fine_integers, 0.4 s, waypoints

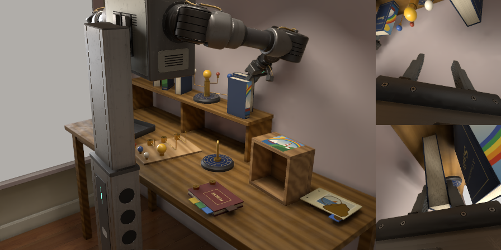R 569 39 333, -4 60 -80, -100 -5 1, 35. L 482 444 505, 68 -35 -64, 45 89 0, 58. Base. Camera -613 -1290 788, 51 79 -35, 84 -54 0
56940,3909,33349,-19018,18126,6429,3488,48185,44430,50533,5325,22188,-2490,5798,0,0,0

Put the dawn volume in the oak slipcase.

56680,-1640,35265,-18837,18438,6288,0,48175,44432,50549,5325,22184,-2491,5798,8,0,0
